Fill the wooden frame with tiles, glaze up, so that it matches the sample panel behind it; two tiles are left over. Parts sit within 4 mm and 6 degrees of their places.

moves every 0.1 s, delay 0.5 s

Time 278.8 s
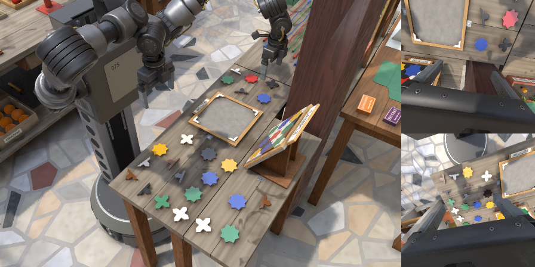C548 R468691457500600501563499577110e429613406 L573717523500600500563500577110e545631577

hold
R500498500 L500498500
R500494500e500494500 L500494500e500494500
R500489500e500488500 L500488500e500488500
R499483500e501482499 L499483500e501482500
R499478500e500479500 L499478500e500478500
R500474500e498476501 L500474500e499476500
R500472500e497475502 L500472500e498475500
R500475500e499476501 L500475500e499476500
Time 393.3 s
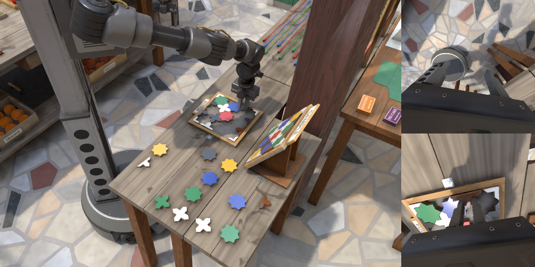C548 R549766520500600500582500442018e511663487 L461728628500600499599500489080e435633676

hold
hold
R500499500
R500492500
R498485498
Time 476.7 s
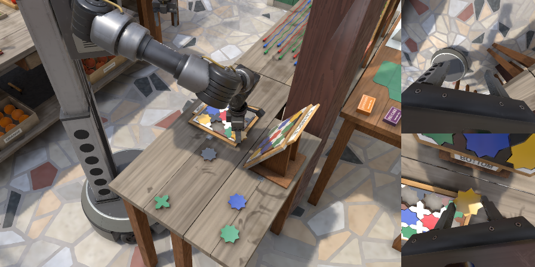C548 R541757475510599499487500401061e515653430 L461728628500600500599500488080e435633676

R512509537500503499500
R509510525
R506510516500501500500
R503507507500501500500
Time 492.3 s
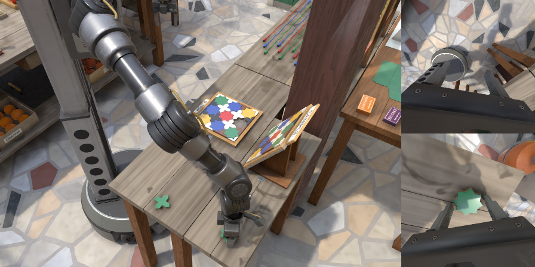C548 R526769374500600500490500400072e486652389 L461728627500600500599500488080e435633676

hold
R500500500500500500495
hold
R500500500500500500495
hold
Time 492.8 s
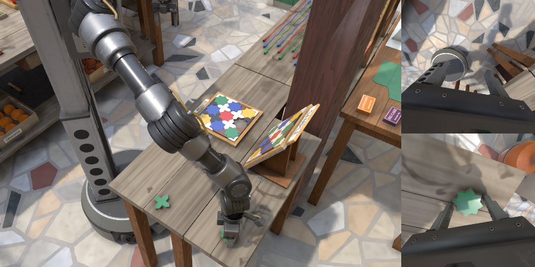C548 R526769374500600500490500400072e486653389 L461728628500600500599500488080e435633676

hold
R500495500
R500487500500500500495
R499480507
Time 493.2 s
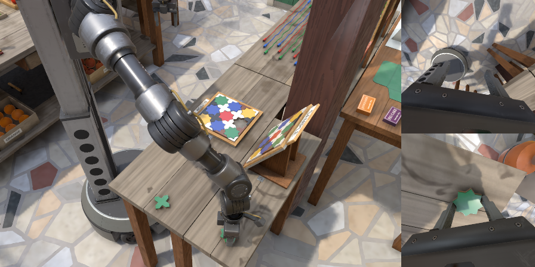C548 R526769374500600500490500400062e486653389 L461728627500600500599500488080e435633676

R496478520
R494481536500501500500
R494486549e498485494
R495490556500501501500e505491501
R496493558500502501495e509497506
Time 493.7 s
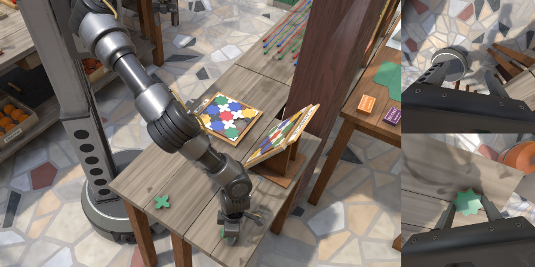C548 R526767374500600500490500400060e486651388 L461728627500600500599500488080e435633676

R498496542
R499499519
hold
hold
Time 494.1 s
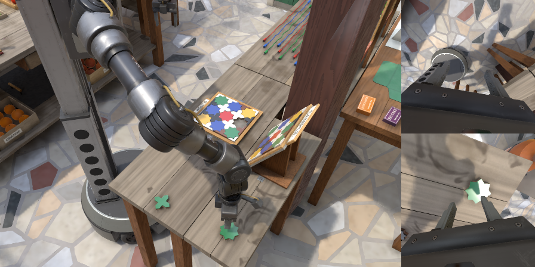C548 R524760387501600500489500401055e483644383 L461728627500600500599500488080e435633676

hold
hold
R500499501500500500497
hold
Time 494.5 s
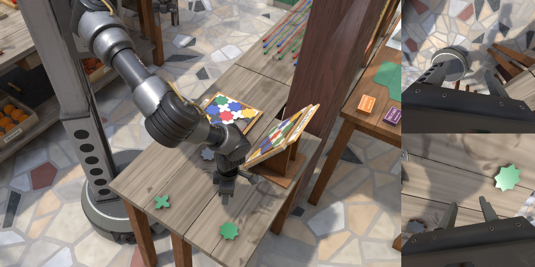C548 R523758404500600500488500401050e486643385 L461728628500600499599500488080e435633676

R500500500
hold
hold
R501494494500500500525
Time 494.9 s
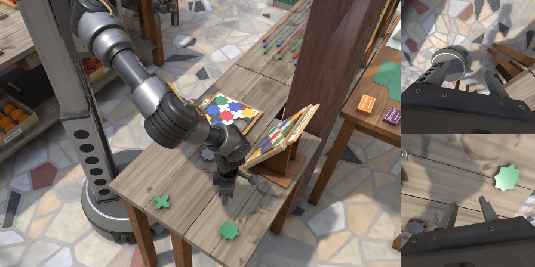C548 R523758404500600500488500401050e486643385 L461728627500600500599500488080e435633676

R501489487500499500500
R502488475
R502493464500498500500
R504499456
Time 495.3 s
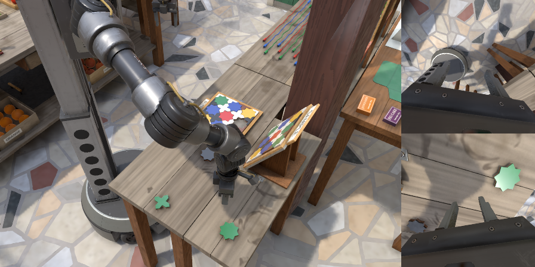C548 R523758404500600500488500401047e486643385 L461728627500600500599500488080e435633676

R504506456500498500500
R504514462
R503519471500498500500
R502519483
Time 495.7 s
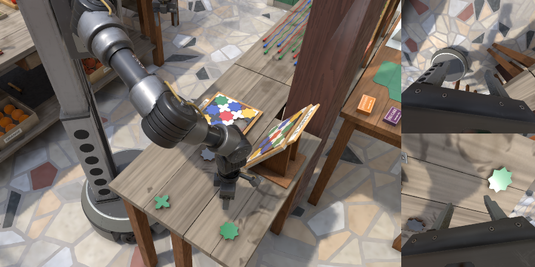C548 R524755399500600500488500401072e484641383 L461728628500600499599500488080e435633676

R500516492
R500509498
hold
R500500500
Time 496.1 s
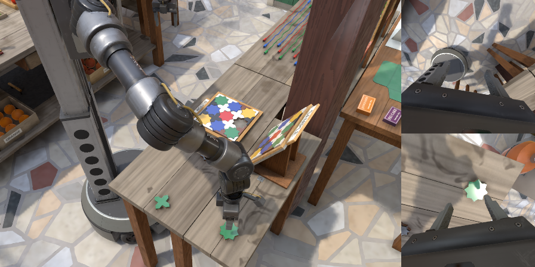C548 R525756381500600500491500400072e483642382 L461728627500600500599500488080e435633676

hold
hold
R499507500
R499513500
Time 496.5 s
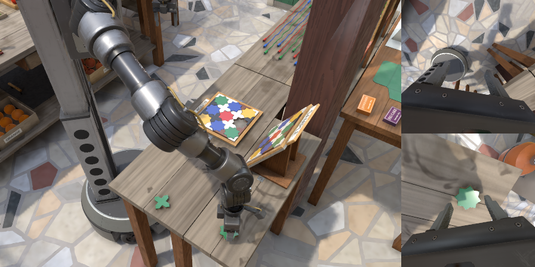C548 R526763377500600500492500400072e485647386 L461728627500600500599500488080e435633676

R499515501
R500512500
R500508500
R500504500
hold
